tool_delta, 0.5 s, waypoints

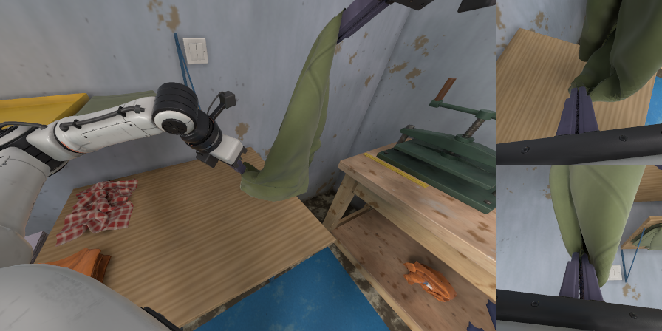R 169 5 440, -33 57 75, -94 -14 -31, 3. L -24 299 379, 34 82 47, 81 0 -59, 2. Base. Head 26 37. Camera 1382, 0 61 80, 100 0 0

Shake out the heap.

R500500499500500500499 L500500500500500500502 B500500500
